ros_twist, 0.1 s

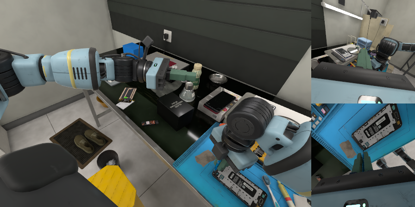R 487 0 72, 0 1 -100, -61 -79 -1, 7. L 564 161 288, 34 -94 0, -94 -34 0, 0. Base. Camera 201 46 507, 63 41 -66, 55 -84 0

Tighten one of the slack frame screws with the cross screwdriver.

right_twist: {linear: {x: -0.003, y: -0.005, z: 0.000}, angular: {x: 0.01, y: 0.04, z: -2.01}}
right_gripper: {position: 0.005}
left_twist: {linear: {x: 0.000, y: 0.000, z: 0.000}, angular: {x: 0.00, y: 0.00, z: 0.00}}
left_gripper: {position: 0.000}
cmd_vel: {linear: {x: 0.000, y: 0.000}, angular: {z: 0.00}}
